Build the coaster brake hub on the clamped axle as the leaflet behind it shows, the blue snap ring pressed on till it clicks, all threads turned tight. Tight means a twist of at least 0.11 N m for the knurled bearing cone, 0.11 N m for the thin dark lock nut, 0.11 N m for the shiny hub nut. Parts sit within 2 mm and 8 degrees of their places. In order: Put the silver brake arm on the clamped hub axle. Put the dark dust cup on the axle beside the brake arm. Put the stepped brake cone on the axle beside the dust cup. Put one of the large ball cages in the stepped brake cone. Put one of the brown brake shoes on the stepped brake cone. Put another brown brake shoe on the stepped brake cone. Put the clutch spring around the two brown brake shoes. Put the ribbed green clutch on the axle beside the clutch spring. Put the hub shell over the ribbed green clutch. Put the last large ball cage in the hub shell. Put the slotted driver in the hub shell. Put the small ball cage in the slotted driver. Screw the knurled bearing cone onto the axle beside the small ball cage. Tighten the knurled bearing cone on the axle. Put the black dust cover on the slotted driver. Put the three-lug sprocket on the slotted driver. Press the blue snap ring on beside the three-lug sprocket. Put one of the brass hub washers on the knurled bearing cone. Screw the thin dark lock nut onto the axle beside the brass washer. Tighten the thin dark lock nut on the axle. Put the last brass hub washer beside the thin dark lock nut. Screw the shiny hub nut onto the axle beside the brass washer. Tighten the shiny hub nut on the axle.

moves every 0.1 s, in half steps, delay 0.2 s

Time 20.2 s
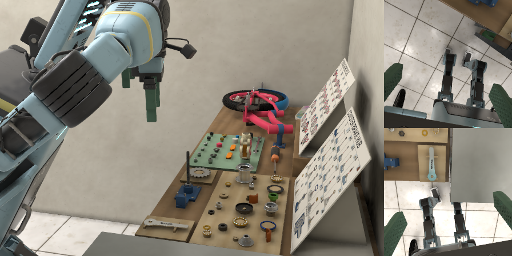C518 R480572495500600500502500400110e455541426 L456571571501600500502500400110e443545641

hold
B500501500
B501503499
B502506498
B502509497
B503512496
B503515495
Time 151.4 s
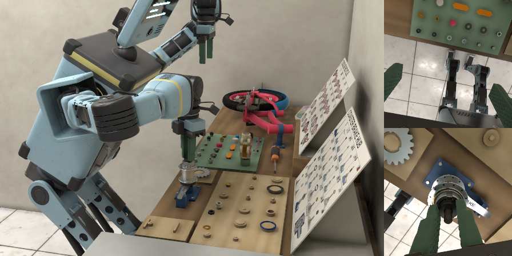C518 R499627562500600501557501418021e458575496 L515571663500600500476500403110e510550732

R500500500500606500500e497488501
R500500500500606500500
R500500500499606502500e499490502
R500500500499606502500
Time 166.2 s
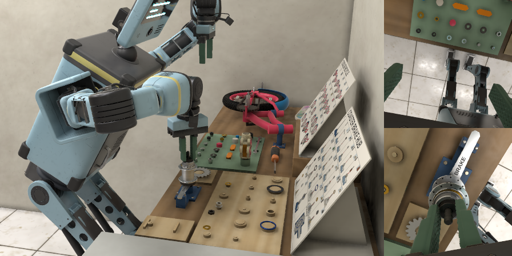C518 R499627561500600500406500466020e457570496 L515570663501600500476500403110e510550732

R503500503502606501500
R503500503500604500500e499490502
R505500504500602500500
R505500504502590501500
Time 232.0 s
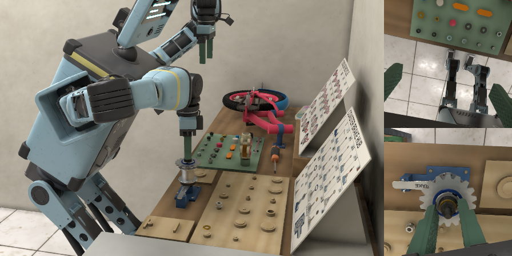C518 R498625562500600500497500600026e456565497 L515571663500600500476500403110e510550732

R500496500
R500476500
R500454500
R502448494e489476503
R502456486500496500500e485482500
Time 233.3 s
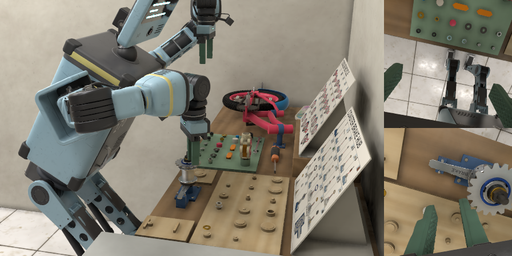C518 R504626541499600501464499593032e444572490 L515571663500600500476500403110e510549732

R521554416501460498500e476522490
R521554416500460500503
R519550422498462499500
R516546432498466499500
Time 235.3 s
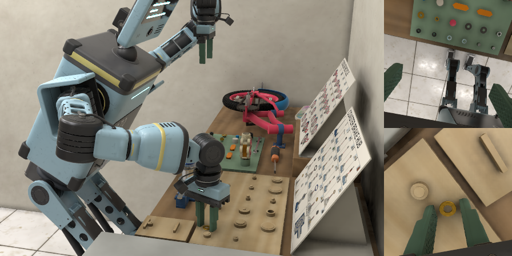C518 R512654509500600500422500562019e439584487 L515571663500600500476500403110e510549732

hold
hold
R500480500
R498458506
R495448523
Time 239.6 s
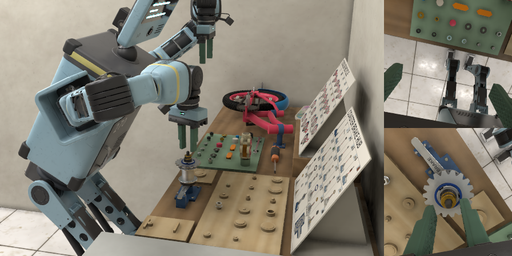C518 R499617561500600500421500562030e455562497 L515571663500600500476500403110e510549732

R535532457500460500500
R546552443500448500500
R553564433500440500500
R554568431500436500500e499536491
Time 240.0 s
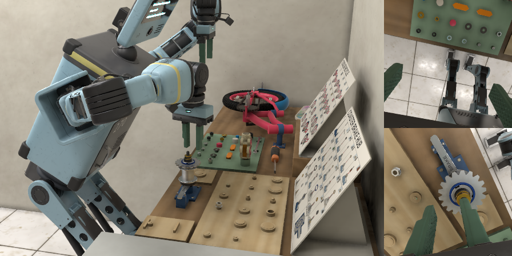C518 R504618556500600500412500547030e454566496 L515571663500600500476500403110e510549732

R553568433498438499500
R552568437499438497500
R539564451501448498500
R520558471500462500500
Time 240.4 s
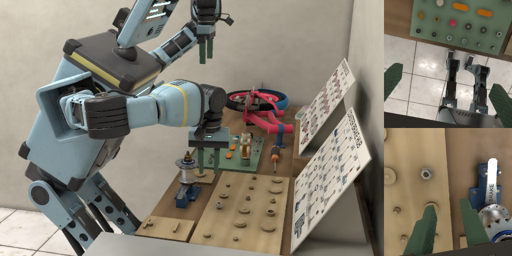C518 R515632542499600500400499504030e454574494 L515571663500600500476500403110e510550732

R507542490498478499500
R503520499
hold
hold
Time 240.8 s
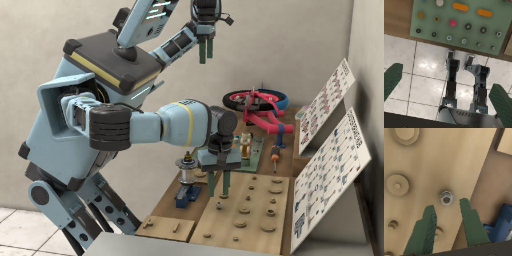C518 R520644534499600500403499474030e456580493 L515571663500600500476500403110e510550732

R500516500501500498493
R502532501501498498500
R499534502
R502524501
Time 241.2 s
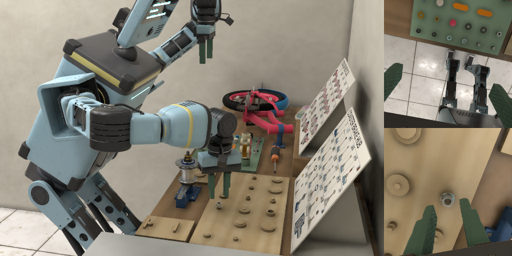C518 R521645534500600500404500474025e456581493 L515571663500600500476500403110e510550732

R500512500
hold
hold
R500500500500500500477
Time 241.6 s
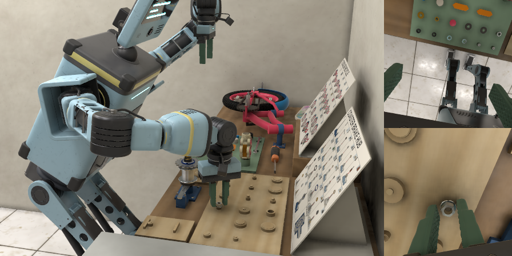C518 R521651535500600500404500473023e456583493 L515571663500600500476500403110e510550732

hold
hold
hold
hold
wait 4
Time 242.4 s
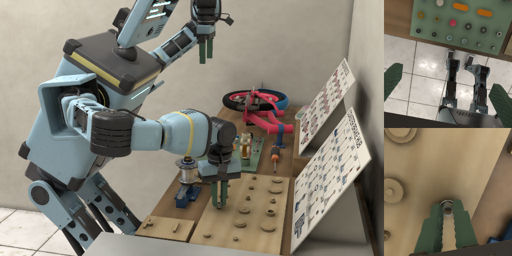C518 R521651535500600500404500473014e456583493 L515571663500600500476500403110e510550732

hold
R500474500e496484499
R497448501500498500500e496470501
R493436508500488500500
R486440517500472500500
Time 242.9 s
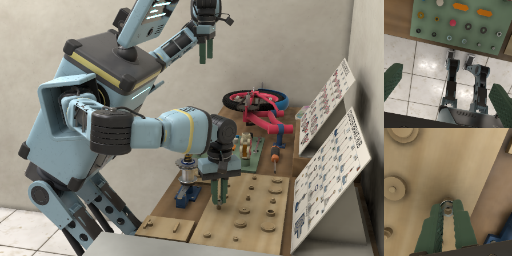C518 R521647535501600500404501473014e456582493 L515571663500600500476500403110e510550732

R479450527500456500500
R473458533500444500500
R469462536499440502500
R469462536499438502500
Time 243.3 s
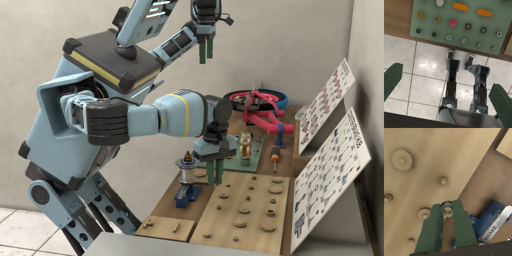C518 R517635539501600500413501450014e454577493 L515571663500600500476500403110e510549732

R471462539500438500500e501480504
R471464539500438500500
R469464538500438500500
R469462536502438501500
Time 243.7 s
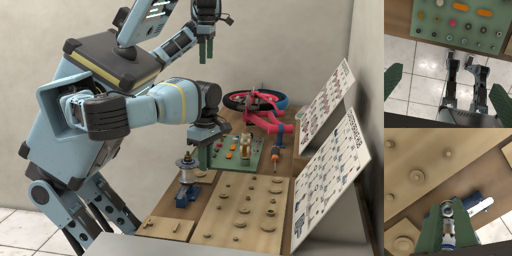C518 R511627547501600500445500417014e454574493 L515571663500600500476500403110e510549732

R469464536499438502500
R469464536499440502500e510482509
R471464537500442500500e509478511
R473466533500444500500e508482509
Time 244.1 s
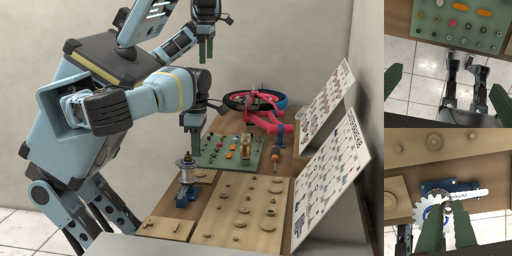C518 R503618556500600500494500400014e455570495 L515571663500600500476500403110e510549732

R479474525500458500500e506488506
R487486515502474501500e504494506
R496494507502488501500
R499498502500496500500
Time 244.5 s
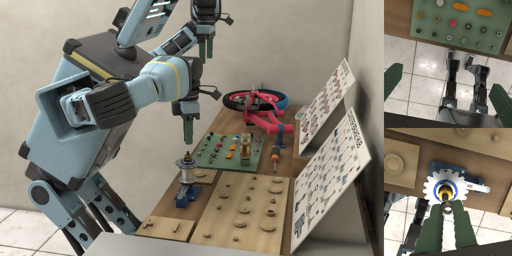C518 R499613561501600500524500403014e456567496 L515571663500600500476500403110e510549732

hold
hold
R499520502
R499538502
R500540500499500502500
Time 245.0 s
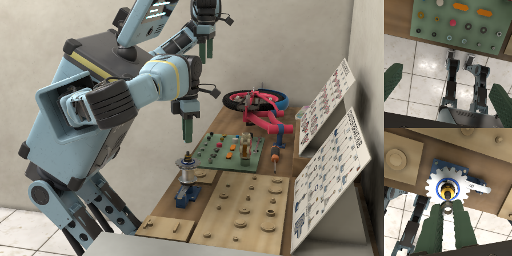C518 R498612562501600500527500404014e457567497 L515571663500600500476500403110e510549732

R501528498
R500522500
R500516500
R498510499
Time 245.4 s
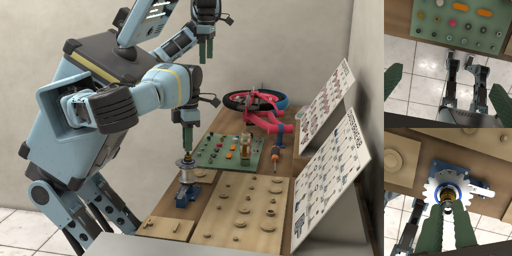C518 R498620562500600500527500404014e458571496 L515571663500600500476500403110e510549732

hold
hold
R500502500500544500500e497490501
R500502500500588500500
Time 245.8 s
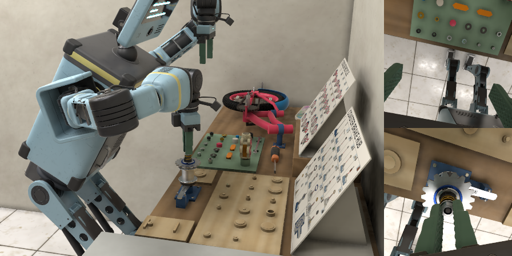C518 R499622562500600500527500404014e458571496 L515571663500600500476500403110e510549732

R500502500500604500500
R499502502500606500500e499490502
R499502502500608500500
R499502502500606500500e497482503
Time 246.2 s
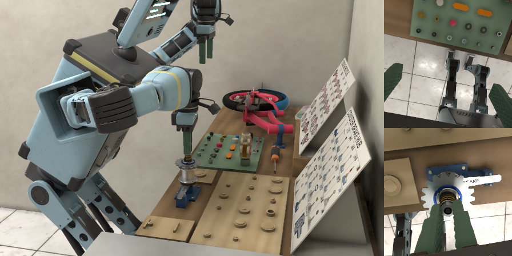C518 R499622562500600500468500405014e457569496 L515571663500600500476500403110e510549732

R499502502500606500500
R502502501502606501500
R502502501502606501500e497486503
R502502501500606500500
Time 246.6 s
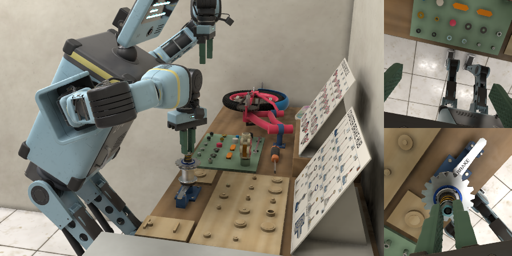C518 R499622562500600500415500447014e457567497 L515571663500600500476500403110e510550732

R502502501500606500500
R502502501500606500500e497486503
R502502501500606500500
R502502501500606500500
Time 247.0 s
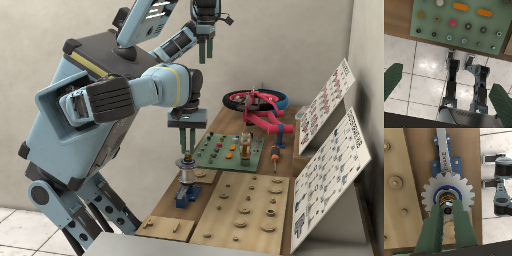C518 R499622562500600500403500522014e456564497 L515571663500600500476500403110e510549732

R502500501500606500500e497484503
R502500501500608500500
R502500501500606500500
R502500501500606500500e496484505
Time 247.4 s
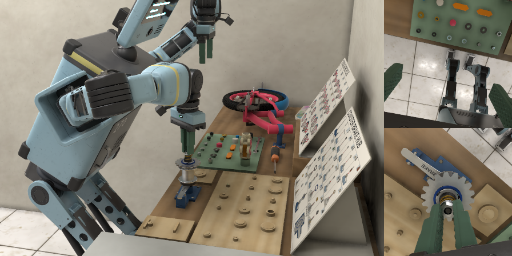C518 R499622562500600500447500585014e455561498 L515570663500600500476500403110e510549732

R502500501500606500500e497492501
R502500501500606500500
R502500501500606500500
R500500500500606500500
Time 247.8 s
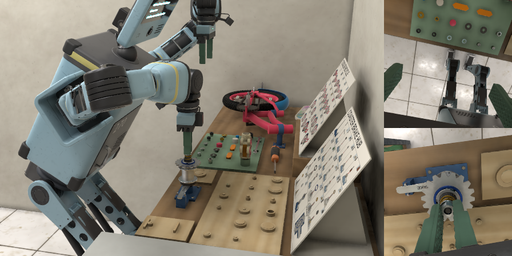C518 R499622562500600500523500597014e455559498 L515571663500600500476500403110e510549732

R500500500500606500500e501508498
R500500500500606500500
R500500500500606500500
R500500500500598500500
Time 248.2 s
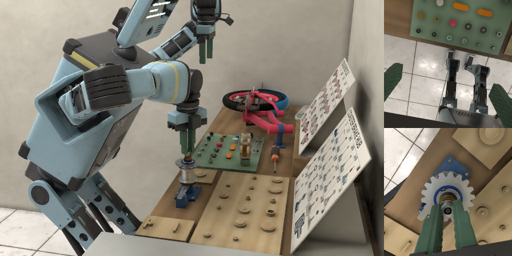C518 R499622562500600500585500553014e455559498 L515571663500600500476500403110e510549732

R500500500500562500500
hold
R500500500500504500500
hold
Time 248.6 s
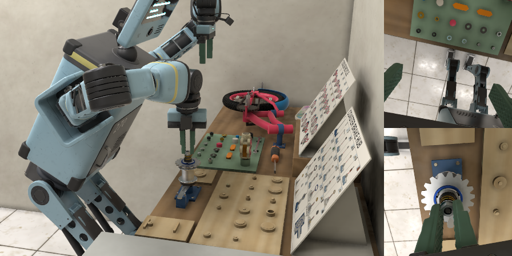C518 R499622562500600500599500489014e454558499 L515571663500600500476500403110e510550732

hold
R500500500500500500510
R500500500500500500509
hold
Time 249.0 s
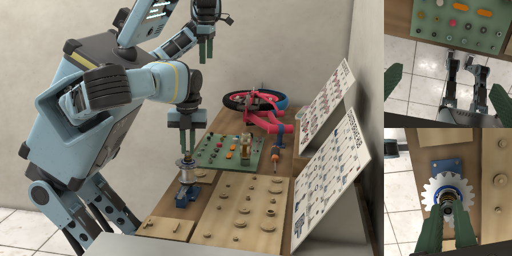C518 R499622562500600500599500489014e454558499 L515571663500600500476500403110e510550732

hold
R500500500500492500500
R500500500500456500500
R500500500500416500500e503510497
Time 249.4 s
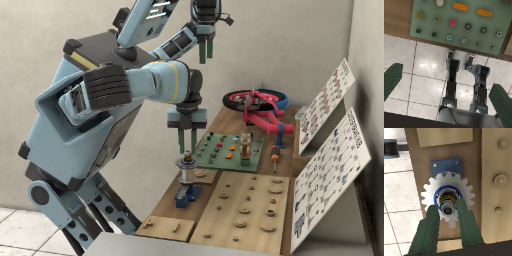C518 R499622562500600500599500489023e454558499 L515571663500600500476500403110e510550732

R502500501500394500500
R502500501500392500500
R500502500500392500500e503514497
R500500500500390500500
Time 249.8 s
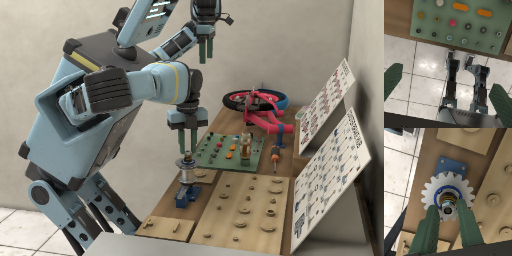C518 R499622562500600500592500540023e455560498 L515570663501600500476500403110e510549732

R500500500500390500500
R500500500500392500500e503512497
R500500500500392500500
R500500500500392500500
